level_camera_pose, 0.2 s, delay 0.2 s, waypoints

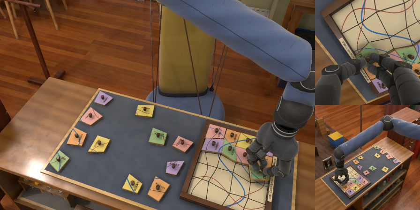R 315 776 464, 0 100 1, -60 -1 80, 3, tips 0 -14 176, 15 14 178, -15 11 177. Base. Camera 1646, 0 74 68, 100 0 0
R579694366500600501440499580003t500500500i500500500m500500500 B500500500

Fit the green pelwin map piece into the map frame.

R578695366500600500442500581002t500501500i500497499m500501500
